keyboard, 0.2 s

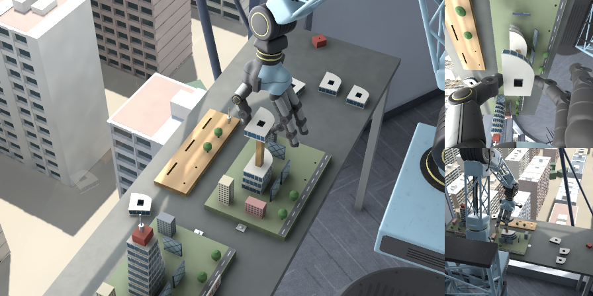R 95 1230 1269, -6 98 -18, 89 -3 -46, 51, tips 0 -39 176, 30 100 175, 0 35 178, -30 99 175. Base. Camera 1466, 0 72 69, 100 0 0

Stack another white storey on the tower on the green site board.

> d1 f4 x15
